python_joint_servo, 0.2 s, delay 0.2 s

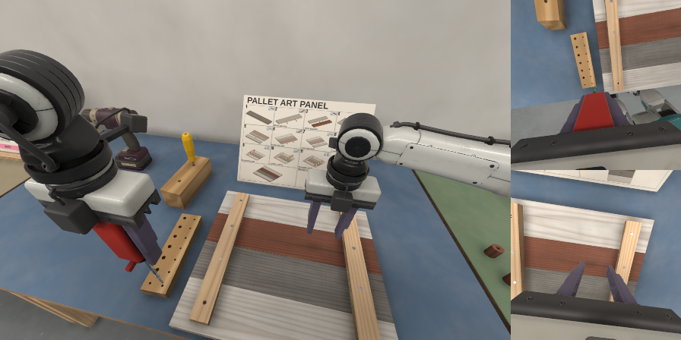R joints 84 41 -85 107 86 -92 -103, 440 -166 88, 0 0 -100, -21 -98 0, 54. L joints 123 52 -106 130 -68 86 62, 327 192 194, 0 1 -100, -21 -98 -1, 42. Torso joints 317. Base. Head 0 40. Camera 155 0 515, 77 0 -64, 0 -100 0
right.servo_j([1.468, 0.719, -1.489, 1.862, 1.499, -1.606, -1.791])
right.gripper.move(0.054)
left.servo_j([2.139, 0.908, -1.845, 2.264, -1.194, 1.503, 1.086])
left.gripper.move(0.042)
torso.move(0.317)
base.move(0.000, 0.000, 0.000)
head.move(-0.001, 0.699)

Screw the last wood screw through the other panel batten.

right.servo_j([1.468, 0.720, -1.489, 1.863, 1.499, -1.606, -1.790])
left.servo_j([2.128, 0.686, -1.806, 2.271, -1.158, 1.406, 1.290])
left.gripper.move(0.032)
head.move(-0.002, 0.699)
